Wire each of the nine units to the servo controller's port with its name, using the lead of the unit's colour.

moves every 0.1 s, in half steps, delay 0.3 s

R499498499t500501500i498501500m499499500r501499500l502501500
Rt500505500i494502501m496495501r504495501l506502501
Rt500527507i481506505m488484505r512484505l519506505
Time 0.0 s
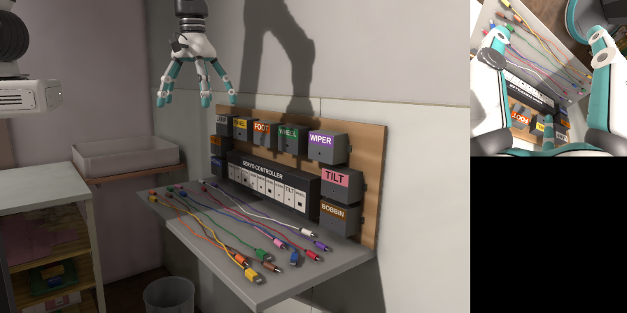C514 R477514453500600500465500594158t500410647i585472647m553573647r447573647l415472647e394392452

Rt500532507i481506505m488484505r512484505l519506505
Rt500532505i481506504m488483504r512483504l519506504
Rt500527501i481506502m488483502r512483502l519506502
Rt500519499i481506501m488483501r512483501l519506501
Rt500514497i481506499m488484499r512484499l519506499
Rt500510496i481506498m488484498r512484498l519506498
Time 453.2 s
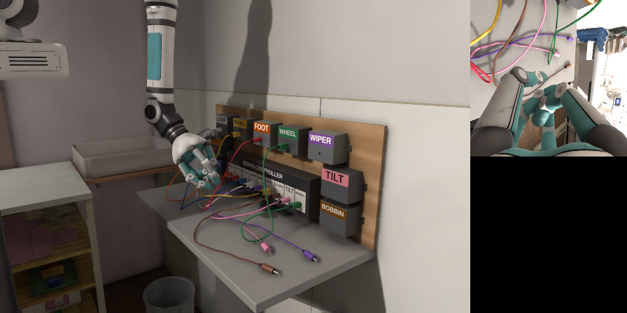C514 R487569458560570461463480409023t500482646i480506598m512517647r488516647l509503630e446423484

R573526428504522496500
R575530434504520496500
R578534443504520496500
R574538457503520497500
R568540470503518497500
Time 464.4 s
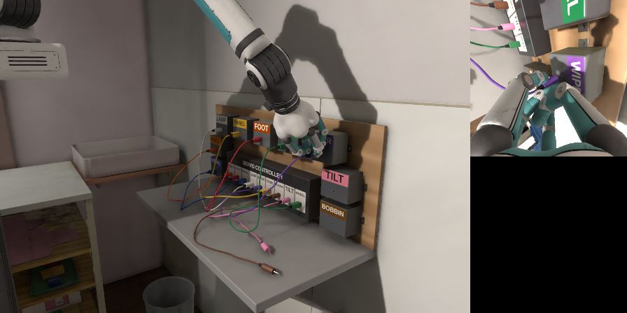C514 R546546448545579542582481447012t500486649i480506598m510513647r494510644l509503630e447425440

R510496508
R510496508
hold
Rm500501500
Rm500502500r505497497
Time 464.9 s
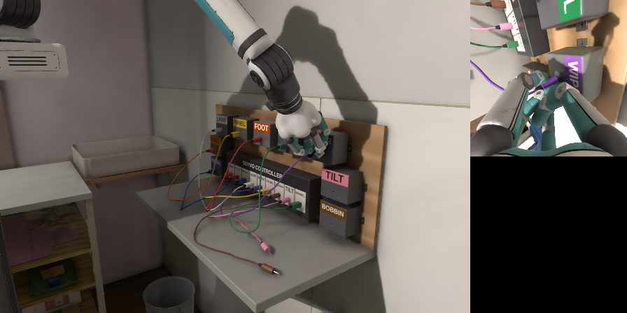C514 R547546448545579542582482447012t500485649i480506598m509512647r493509644l509503630e448426440

R504498504m501503500
R497498503m502504501
R492498500
R492496500m500499501
hold
Rr504494497
Rt500506497
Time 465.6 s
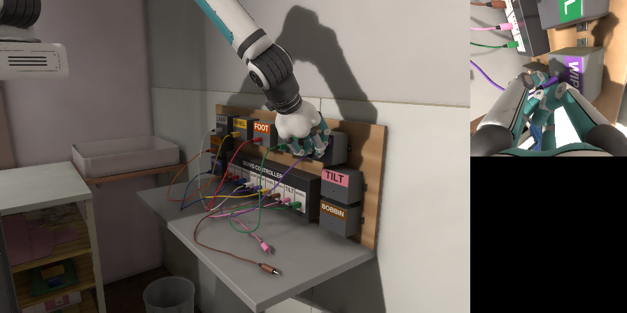C514 R546547448545579542582481447014t500486649i480506598m510515647r494511644l509503630e447425440

Rr504494496
Rt500507497
hold
R494498500
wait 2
Rt500494500m502503500r498503500
Rt500493501r497503500
Rt500493501m502503500r497502500
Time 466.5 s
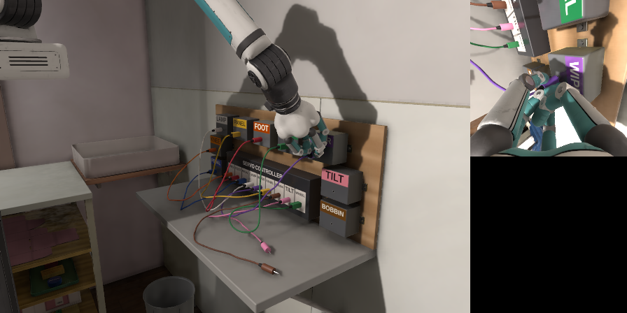C514 R546546448546578542582481446012t500487649i480506598m509513647r494511644l509503630e447425440

R496496501t500493501r497502500
Rt500493501r496504502
Rt500497500
Rt500502498r498502502
Rt500504497
